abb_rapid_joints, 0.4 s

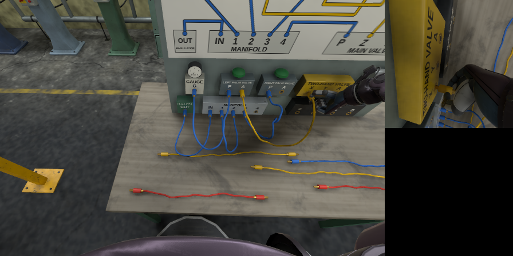R joints 78 61 -97 47 131 -60 95, 575 -419 986, 57 75 -34, -11 -34 -94, 4, tips 13 26 91, 15 48 93, 5 38 52, -9 36 47, -18 35 43. Torso joints 737. Base. Head 2 56. Camera 120 -1 1446, 56 2 -83, 3 -100 0
MoveAbsJ [78.3,61.0,-97.2,47.2,131.5,-59.9,95.0], vmax, fine, tool0;
g_MoveTo 3.7;
Set_thumb [12.9,26.4,90.9];
Set_index [15.2,47.6,92.9];
Set_middle [5.4,38.0,52.2];
Set_ring [-8.7,35.7,47.1];
Set_little [-18.3,34.8,42.7];
Set_torso [736.8];
Set_base [0.0,0.0,0.0];
Set_head [1.6,56.0];

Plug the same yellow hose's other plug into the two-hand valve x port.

MoveAbsJ [78.5,54.1,-96.9,34.9,132.0,-65.7,93.6], vmax, fine, tool0;
g_MoveTo 0.0;
Set_thumb [17.3,50.2,74.9];
Set_index [22.6,20.1,68.8];
Set_middle [5.5,38.0,52.1];
Set_ring [-8.9,35.8,46.9];
Set_little [-17.9,34.8,42.6];
Set_base [-0.2,0.0,0.0];
